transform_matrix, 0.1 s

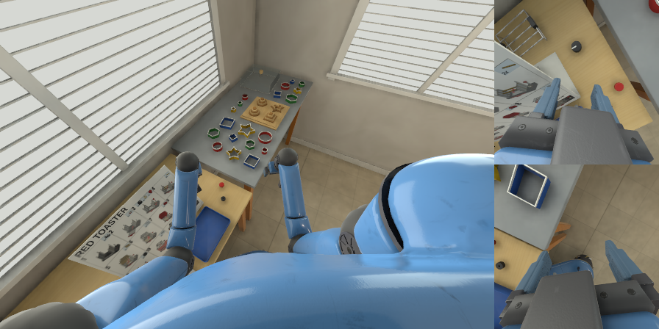R 479 -276 162, 29 -4 -96, -13 -99 1, 94. L 550 129 200, 35 18 -92, 7 -98 -16, 54. Base. Camera 99 -20 874, 54 -15 -83, -27 -96 0
right matrix: 0.948 -0.128 0.291 0.479 -0.121 -0.992 -0.043 -0.276 0.294 0.006 -0.956 0.162; gripper: 0.094
left matrix: 0.933 0.074 0.351 0.550 0.010 -0.984 0.180 0.129 0.359 -0.164 -0.919 0.200; gripper: 0.054
base: 0.000 0.000 0.000

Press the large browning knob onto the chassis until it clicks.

right matrix: 0.948 -0.128 0.291 0.479 -0.121 -0.992 -0.043 -0.276 0.294 0.005 -0.956 0.162
left matrix: 0.912 0.222 0.346 0.578 0.163 -0.968 0.192 0.125 0.377 -0.118 -0.919 0.191
